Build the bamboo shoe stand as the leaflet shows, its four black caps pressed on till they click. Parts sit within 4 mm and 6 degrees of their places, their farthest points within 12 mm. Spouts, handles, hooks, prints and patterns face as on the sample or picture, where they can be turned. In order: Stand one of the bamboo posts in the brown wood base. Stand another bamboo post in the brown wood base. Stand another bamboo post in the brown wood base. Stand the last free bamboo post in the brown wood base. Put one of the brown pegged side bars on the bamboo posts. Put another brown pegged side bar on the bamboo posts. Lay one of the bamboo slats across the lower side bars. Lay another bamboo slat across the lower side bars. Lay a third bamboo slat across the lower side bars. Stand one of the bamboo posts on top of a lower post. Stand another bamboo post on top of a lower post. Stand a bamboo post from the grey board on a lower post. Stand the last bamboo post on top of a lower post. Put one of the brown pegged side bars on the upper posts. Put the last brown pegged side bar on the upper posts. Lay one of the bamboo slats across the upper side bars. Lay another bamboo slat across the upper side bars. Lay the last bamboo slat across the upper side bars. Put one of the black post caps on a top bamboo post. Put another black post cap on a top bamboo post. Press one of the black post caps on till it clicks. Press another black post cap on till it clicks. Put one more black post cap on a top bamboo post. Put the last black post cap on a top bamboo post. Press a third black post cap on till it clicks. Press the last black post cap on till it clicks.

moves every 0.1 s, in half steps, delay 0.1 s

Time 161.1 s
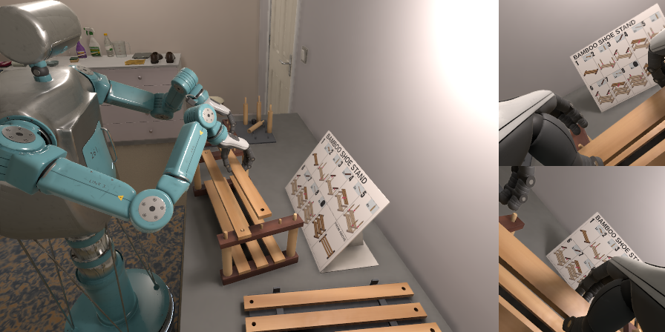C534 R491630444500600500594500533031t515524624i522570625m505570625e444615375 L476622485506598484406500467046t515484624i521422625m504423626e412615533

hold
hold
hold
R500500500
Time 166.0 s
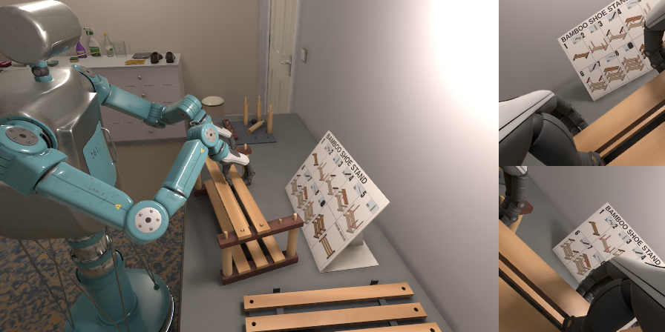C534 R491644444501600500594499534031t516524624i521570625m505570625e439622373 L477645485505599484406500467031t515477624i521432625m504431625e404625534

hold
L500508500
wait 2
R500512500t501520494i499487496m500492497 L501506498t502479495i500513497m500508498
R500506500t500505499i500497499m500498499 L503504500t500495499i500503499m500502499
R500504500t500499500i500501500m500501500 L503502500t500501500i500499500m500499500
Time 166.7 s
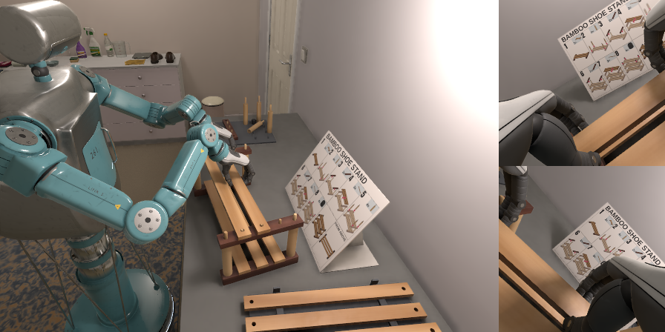C534 R491644444500600500594500534032t516523624i521570625m505570625e440622373 L477645485505599484406500467032t515478624i521431625m504431626e404625534

R502502501t500499500i500501500m500501500 L502500501t500501500i500498500m500498500
Rt500499500i500502500m500502500 Lt500501500i500498500m500498500
R500496500t500498500i500502500m500503500 Lt500501500i500497500m500497500
R500474500t500495500i500506500m500505500 L500496500t500504500i500495500m500494500
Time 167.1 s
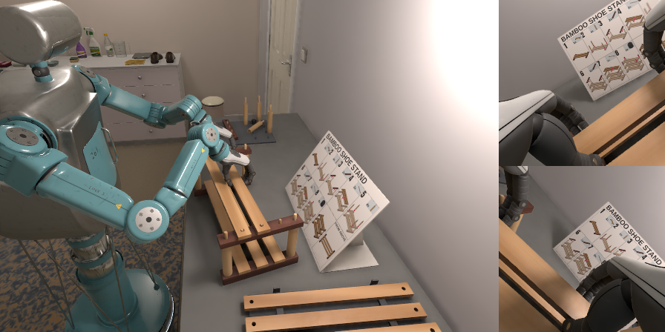C534 R491645444500600500594500534036t515521624i521572625m505572625e440622374 L477645485505599484406500467036t515480624i521429625m504429626e404625534

R500452497i500504500 L500490500m500495500
R499444484500492500500t500497500i500502500m500502500 L500484500t501502500
R500450470500484500500 L500484500t501500500
R501470464500476500500t500501500 L501482498
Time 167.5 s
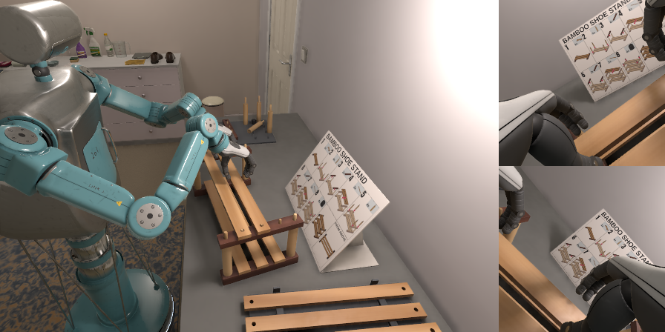C534 R491635442500600500593500538045t515517624i521576625m505576625e442619373 L477642486505599484406500467044t515483624i521425625m504424626e405625534

R500488466500468500500 L501478498t500499500
R498498462500462500500 L502474501
R498502454500460500500 L502472504e512482504
R499502450500462500500 L507472507
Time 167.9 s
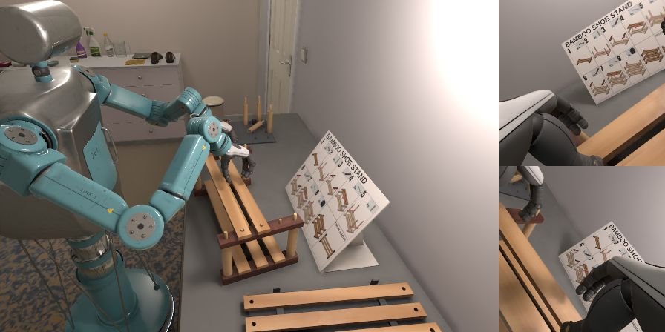C534 R491632434500600500581500559044t515518624i521576625m505576625e441617364 L477637486505599484406500467043t515483624i521425625m504424626e406623533

R500502453500462500500 L513474512
R500502453499462502500 L517478517
R501502451499462502500 L520482520
R498502452502462501500 L522488521
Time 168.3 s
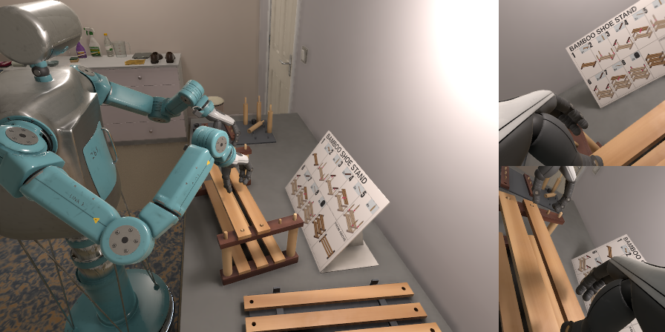C534 R491633424500600499561500580043t515518624i521576625m505576625e438615353 L480632488505599484406500467043t515482624i521425625m504424626e409619534

R498502452502462501500 L521494522
R500502453500462500500 L519494521
R500502453498462499500 L520496520
R500502453500462500500 L517498517
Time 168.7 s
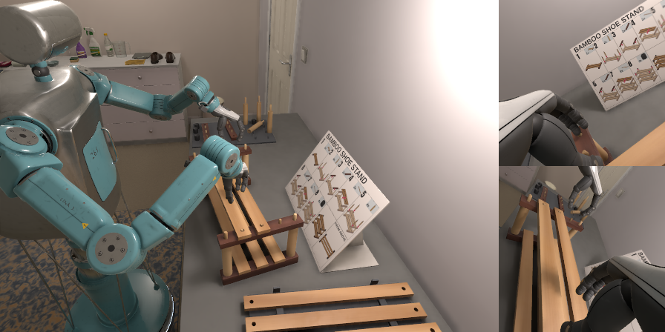C534 R491633414500600500536500593043t515518624i521576625m505576625e436613347 L485630493505599484406500467043t515482624i521425625m504424626e410617535

R501502451499462502500 L514496515
R500502453499464502500 L512496514
R497502456500466500500 L512498511500498500500
R499502464500472500500 L509500509
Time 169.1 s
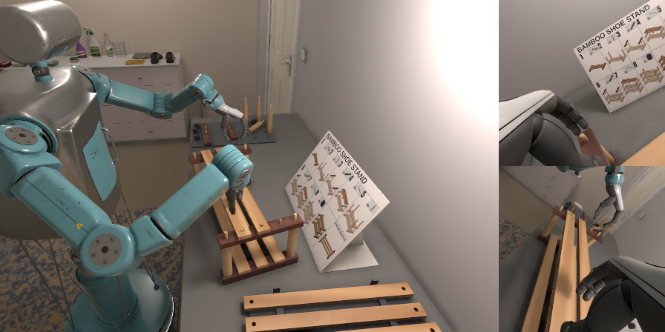C534 R490633403500600500509500600043t515518624i521576625m505576625e436611344 L488630496505599484406500467043t515482624i521425625m504424626e410615536

R500500476500480500500 L506498505
R501500488500488500500
R501500496 L502500501
hold
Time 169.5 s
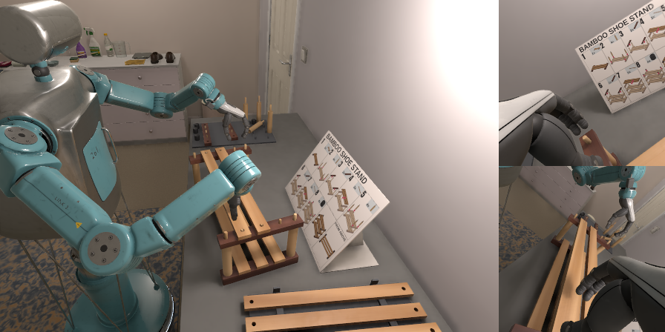C534 R490634399500600501496499600043t515518624i521576625m505576625e436609343 L489629497505599484406500466043t515482624i521425625m504424626e411615536

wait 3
B501498500
B505492501
B510484502
B516475502
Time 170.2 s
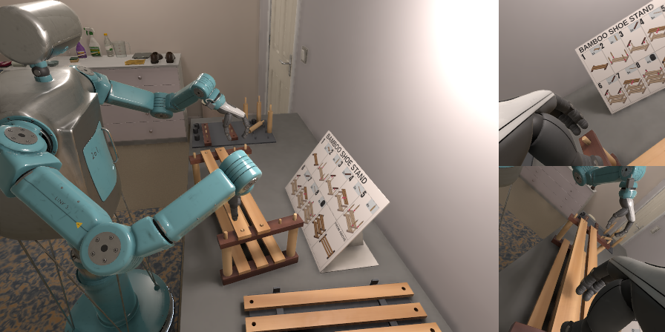C534 R491633398500600500496500600043t515518624i521576625m505576625e438609342 L490629496505599484406500466043t515482624i521425625m504424626e412615535

B521467503
B525460503
B528455504
B531451505
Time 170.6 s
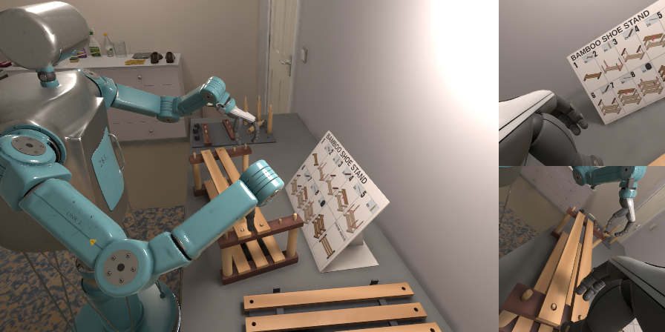C534 R503633387500600500495500600043t515518624i521576625m505576625e449609331 L501630485505599484406500465043t515482624i521425625m504424626e422615523

B533447505
B534445505
B535444505
B535444505
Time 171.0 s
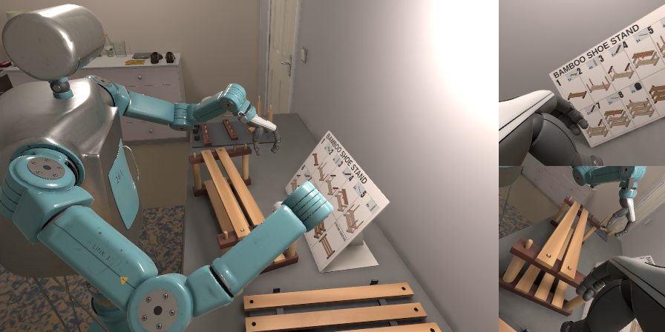C534 R522634369500600500494500600043t515518624i521576625m505576625e470609312 L519630467506599484407500464043t515482624i521425625m504424626e439615504

B534446505
B532449505
B530453504
B526458504
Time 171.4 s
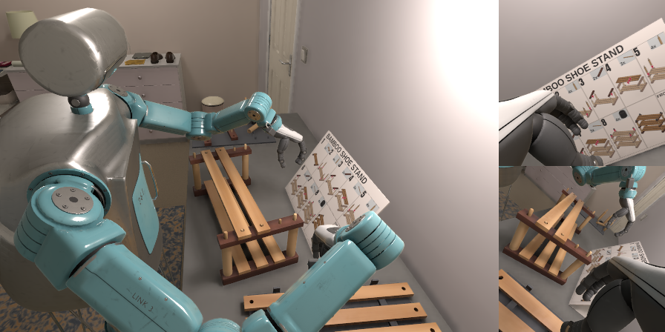C534 R543634351500600500492500600043t515518624i521576625m505576625e491609293 L538630449506599485407500462043t515482624i521425625m504424626e458615485

B522465503
B518472502
B513479502
B508487502
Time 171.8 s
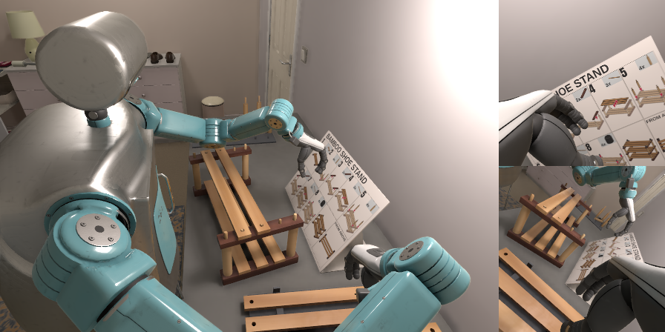C534 R557634338500600501491499600043t515518624i521576625m505576625e506609280 L551630436506599485408500462043t515482624i521425625m504424626e470615472

hold
hold
hold
hold
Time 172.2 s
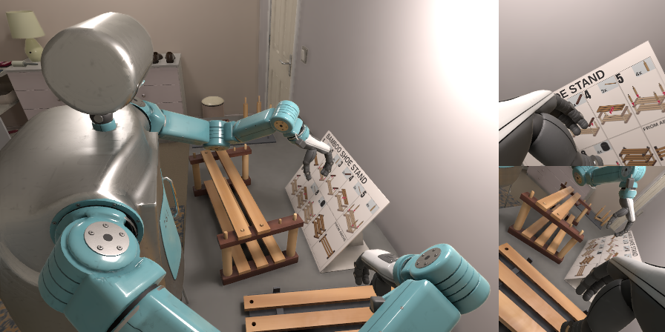C534 R560633336500600500491500600043t515518624i521576625m505576625e509609278 L553630434506599485408500461043t515482624i521425625m504424626e473615469

hold
hold
hold
R500522500
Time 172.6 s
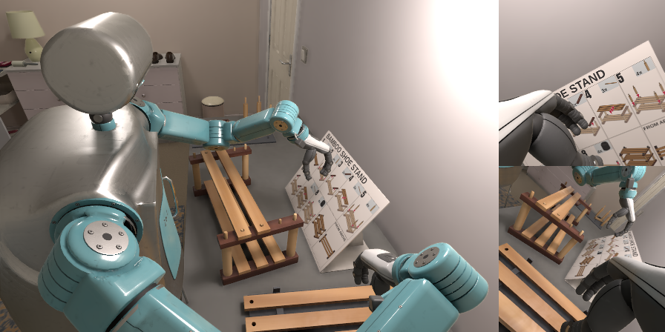C534 R560634336500600500491500600043t515518624i521576625m505576625e509609278 L553630434506599485408500461043t515482624i521425625m504424626e473615469

R500546500
R499572502
R499588502
R499596502
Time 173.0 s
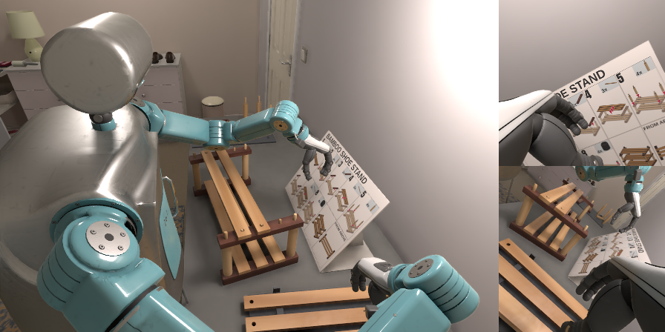C534 R560642336500600500491500600043t515518624i521576625m505576625e507613278 L553630434506599485408500461043t515482624i521425625m504424626e473615469

R500598500498502499500
R500596500
R500590500
R499572502
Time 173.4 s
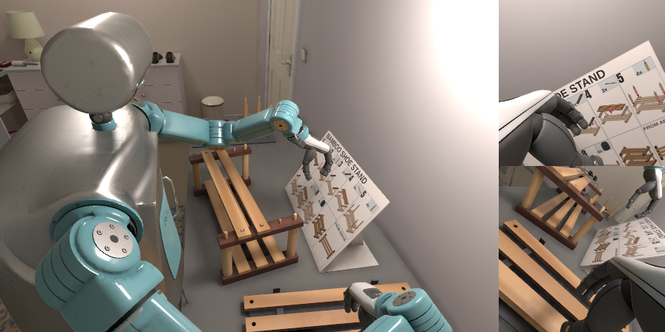C534 R560663337500600500492500600043t515518624i521576625m505576625e503620280 L553630434506599485408500461043t515482624i521425625m504424626e473615469

R500550500
R500526500
hold
hold
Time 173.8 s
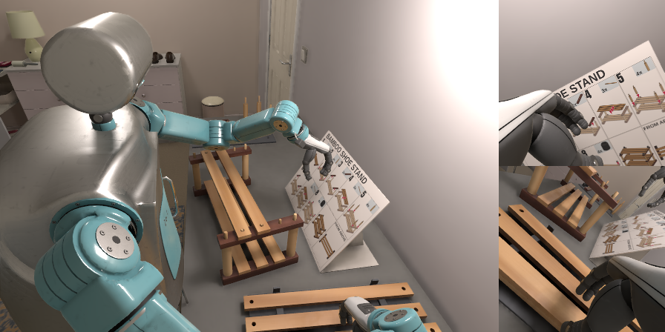C534 R559675337500600500492500600043t515518624i521576625m505576625e502624282 L553630434506599485408500461043t515482624i521425625m504424626e473615469

hold
hold
R497516500
R497532500
R497536500
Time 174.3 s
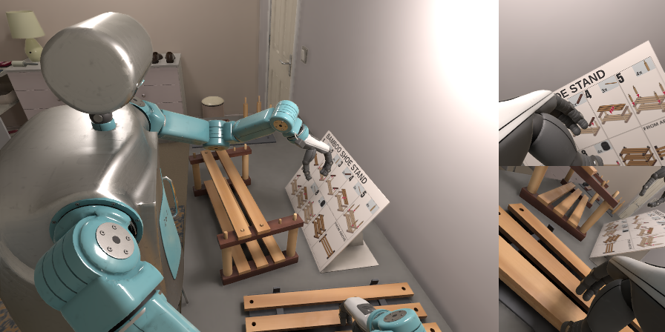C534 R559676337500600500492500600043t515518624i521576625m505576625e501624283 L553630434506599485408500461043t515482624i521425625m504424626e473615469

R500530500
R500518500
hold
hold
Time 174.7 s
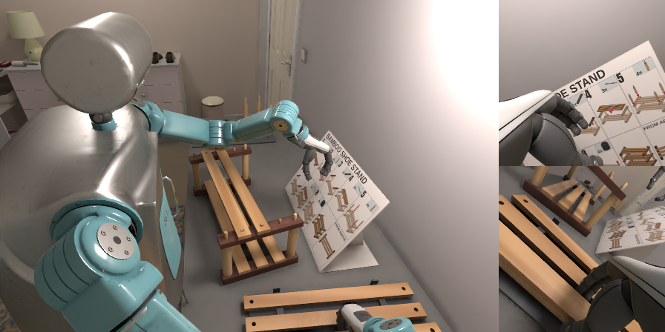C534 R559682337500600500492500600043t515518624i521576625m505576625e501626284 L553630434506599485408500461043t515482624i521425625m504424626e473615469

hold
Rt500505500i500495500m499495500 Lt500502500i500498500m500499500
hold
Ri500495500m500495500
Rt500504500i500495500m500495500
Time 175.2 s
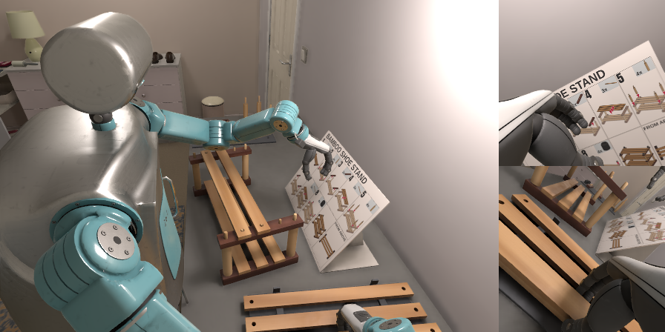C534 R559682337500600500492500600036t516521624i521572625m504572625e501626284 L553630434506599485408500461046t515484624i521423625m504423626e473615469

Rt499500500i500499500m500499500
Rt500510498i500494499m500497499
Rt501521495i500488497m500495498
Rt503528491i500483495m500492497
hold
Rt502527492i499482495m500490497
hold
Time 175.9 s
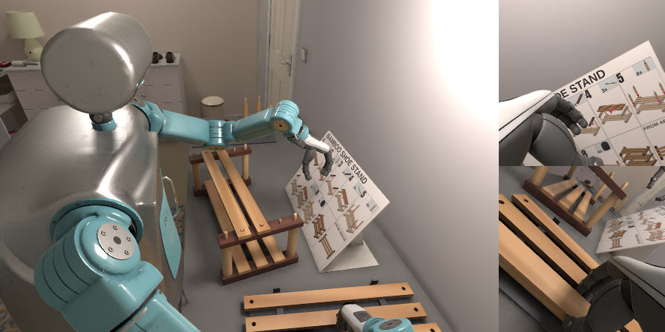C534 R559682337500600500492500600031t516524624i522570625m504571625e501626284 L553630434506599485408500461046t515484624i521423625m504423626e473615469

hold
Rm501490497
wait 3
R500488500 L500498500
R500466500 L498496499
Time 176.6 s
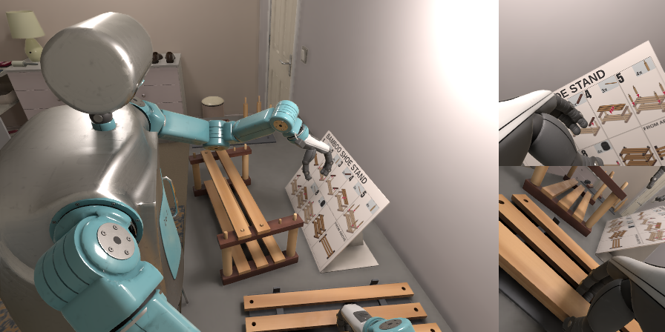C534 R559682337500600500492500600031t515524624i521570625m504570625e501626284 L553630434506599485408500461046t515484624i521423625m504423626e473615469

R501438506500504500500 L498492496
R501418513502512501500 L496492495
R500408520502518501500 L495490494
R501402526500522500500 L495490494
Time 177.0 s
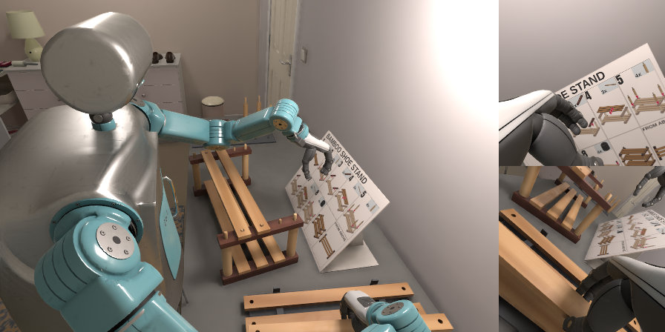C534 R559666339500600500499500600031t515524624i521570625m504570625e501622280 L552628433506599485408500461046t515484624i521423625m504423626e473614469

R501398533500526500500e515470489 L496488492
R501400536500528500500t503527492 L494488491
R501406543500530500500 L493488490
R501416553502532501500 L491488489
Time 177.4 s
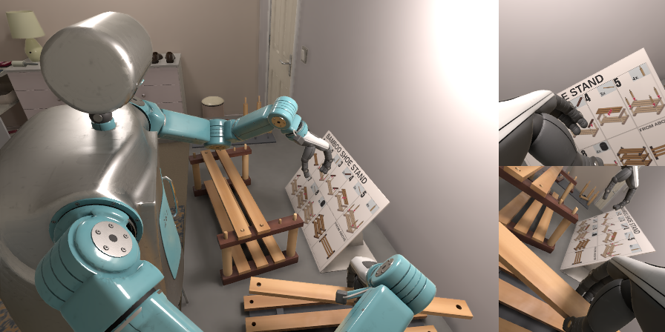C534 R559647346500600500517500599031t515524624i521570625m504570625e504618279 L551626432506599485408500461046t515484624i521423625m504423626e474614468

R503432554502534501500 L491488486
R503456547502536501500 L489488485
R502472538500538500500 L489490485500502500500
R501482536500538500500 L488492482
